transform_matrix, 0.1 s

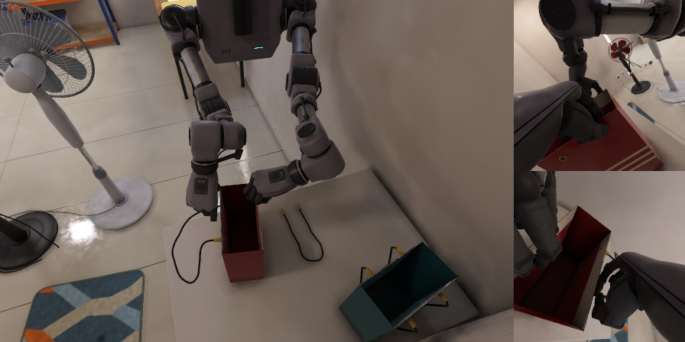R 664 -180 950, -18 -3 -98, 96 -24 -17, 0, tips 15 35 109, 21 54 110, 5 44 63, -12 43 56, -28 41 51. L 660 -57 973, -3 -34 -94, 7 94 -34, 2, tips 15 -38 124, 21 -55 126, 5 -55 125, -11 -40 66, -27 -37 59. Base. Camera 1077 -118 1615, -61 10 -78, 18 98 -2
right matrix: 0.231 0.957 -0.177 0.664 0.971 -0.239 -0.026 -0.180 -0.067 -0.166 -0.984 0.950; gripper: 0.000; thumb: 0.015 0.035 0.109; index: 0.021 0.054 0.110; middle: 0.005 0.044 0.063; ring: -0.012 0.043 0.056; little: -0.028 0.041 0.051
left matrix: -0.997 0.074 -0.030 0.660 0.080 0.936 -0.342 -0.057 0.003 -0.343 -0.939 0.973; gripper: 0.002; thumb: 0.015 -0.038 0.124; index: 0.021 -0.055 0.126; middle: 0.005 -0.055 0.125; ring: -0.011 -0.040 0.066; little: -0.027 -0.037 0.059
base: 0.000 0.000 0.000

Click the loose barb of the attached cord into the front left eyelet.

right matrix: 0.231 0.957 -0.177 0.664 0.971 -0.239 -0.025 -0.177 -0.066 -0.166 -0.984 0.950; gripper: 0.001; thumb: 0.018 0.048 0.102; index: 0.020 0.040 0.100
left matrix: -0.997 0.074 -0.030 0.660 0.080 0.936 -0.342 -0.057 0.003 -0.344 -0.939 0.973; gripper: 0.000; thumb: 0.015 -0.037 0.124; index: 0.021 -0.051 0.125; middle: 0.005 -0.052 0.125; little: -0.027 -0.038 0.059
